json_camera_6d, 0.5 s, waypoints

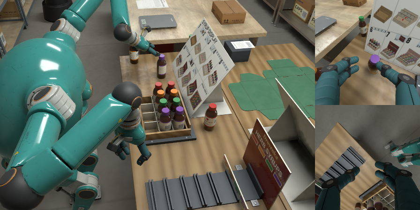R -75 153 820, -1 74 67, -85 -36 38, 35, tips 0 -27 146, 12 25 147, -12 25 146. L -16 -260 1333, 55 16 82, 60 61 -52, 39, tips 0 28 145, 12 -28 147, -12 -27 146. Base. Camera 856, 1 -74 -67
{"right": {"position": [-0.075, 0.153, 0.820], "rotation": [-0.519, 0.571, -0.636, -0.854, -0.356, 0.379], "gripper": 0.035, "thumb": [0.000, -0.027, 0.146], "index": [0.012, 0.025, 0.147], "middle": [-0.012, 0.025, 0.146]}, "left": {"position": [-0.016, -0.260, 1.333], "rotation": [0.587, -0.773, -0.241, 0.596, 0.613, -0.519], "gripper": 0.039, "thumb": [0.000, 0.028, 0.145], "index": [0.012, -0.028, 0.147], "middle": [-0.012, -0.027, 0.146]}, "base": [0.000, 0.000, 0.000]}

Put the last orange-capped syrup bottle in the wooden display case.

{"right": {"position": [-0.075, 0.154, 0.820], "rotation": [-0.519, 0.570, -0.637, -0.854, -0.355, 0.379], "gripper": 0.034, "thumb": [0.000, -0.027, 0.146], "index": [0.012, 0.025, 0.146], "middle": [-0.012, 0.025, 0.146]}, "left": {"position": [-0.046, -0.315, 1.384], "rotation": [0.915, -0.402, -0.030, 0.309, 0.747, -0.589], "gripper": 0.037, "thumb": [0.000, 0.027, 0.145], "index": [0.012, -0.027, 0.147], "middle": [-0.012, -0.027, 0.147]}, "base": [0.000, 0.000, 0.000]}
